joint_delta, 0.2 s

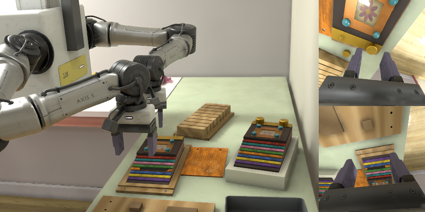R joints 52 72 -49 123 83 -99 -44, 407 -375 143, 0 0 -100, -100 0 0, 70. L joints 86 5 -96 108 84 -85 -154, 370 -87 100, 0 0 -100, -98 -22 -1, 40. Torso joints 378. Base. Camera 690 -1206 524, -24 92 -30, 97 23 -6

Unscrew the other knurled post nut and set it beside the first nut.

L499500501500500501498500 B500500500
